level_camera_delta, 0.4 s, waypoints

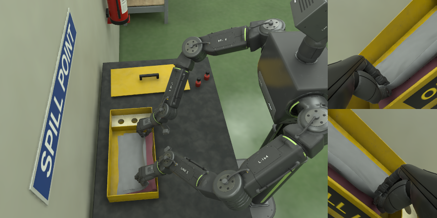R -95 1108 671, -12 99 -1, -99 -12 -9, 0, tips 12 28 104, 18 40 105, 3 41 106, -11 42 103, -24 43 93. L -76 1109 458, -12 99 -2, 99 12 9, 8, tips 13 -28 104, 18 -40 105, 3 -56 105, -11 -44 102, -24 -46 93. Base. Camera 1152, 0 80 60, 100 -1 0

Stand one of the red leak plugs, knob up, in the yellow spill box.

R500500500500500500544t500482501i500528501m500527500r500526499l501526500 L500500500500500500537t500517500i500472500m500488501r500475500l500476500 B500500500
